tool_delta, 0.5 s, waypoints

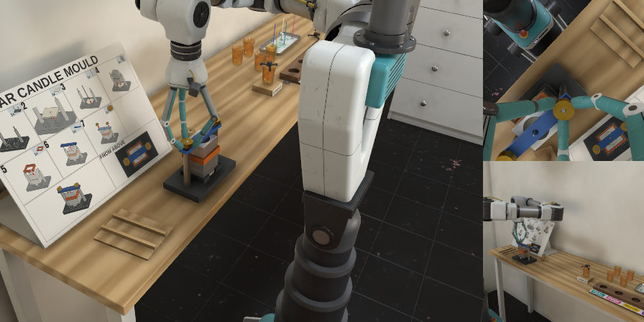R -84 582 857, 0 100 0, -97 0 23, 21, tips 0 -17 198, 15 8 198, -14 8 198. Base. Camera 718, 4 59 81, 100 -6 0

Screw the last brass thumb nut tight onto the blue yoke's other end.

R501500500500501634485t500512496i483490494m517490494 B500500500
